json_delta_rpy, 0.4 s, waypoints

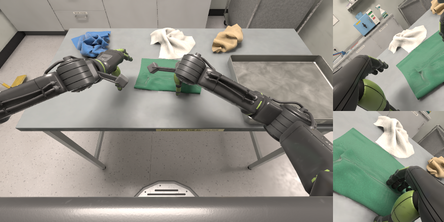R 523 -48 836, 6 4 -100, 99 -9 6, 68, tips 15 5 124, 21 88 125, 4 88 125, -12 89 121, -28 91 109. L 521 154 899, 34 -10 -94, -90 24 -35, 96, tips 15 12 123, 21 -106 124, 4 -107 126, -13 -107 121, -28 -105 102. Base. Head 0 58. Camera 91 1 1326, 53 0 -85, 0 -100 0

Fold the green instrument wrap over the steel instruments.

{"right": {"position": {"x": -4.2, "y": 0.7, "z": -2.1}, "rotation": {"roll": 0.0, "pitch": -0.1, "yaw": 0.0}, "grip": 0.59, "thumb": {"thumb_x": -0.4, "thumb_y": 6.0, "thumb_z": -0.1}, "index": {"index_x": 0.0, "index_y": -7.2, "index_z": 0.0}, "middle": {"middle_x": 0.0, "middle_y": -7.3, "middle_z": 0.0}, "ring": {"ring_x": 0.0, "ring_y": -7.3, "ring_z": 0.0}, "little": {"little_x": 0.2, "little_y": -8.2, "little_z": 0.4}}, "left": {"position": {"x": 0.2, "y": -0.1, "z": -0.2}, "thumb": {"thumb_x": -0.1, "thumb_y": 0.4, "thumb_z": 0.3}, "index": {"index_x": -0.1, "index_y": -0.2, "index_z": 0.1}, "middle": {"middle_x": -0.1, "middle_y": 0.2, "middle_z": 0.0}, "ring": {"ring_x": 0.0, "ring_y": 0.2, "ring_z": 0.1}, "little": {"little_x": 0.0, "little_y": 0.0, "little_z": 0.1}}, "base": {"forward": 0.1, "left": 0.0, "turn_left": 0.0}}
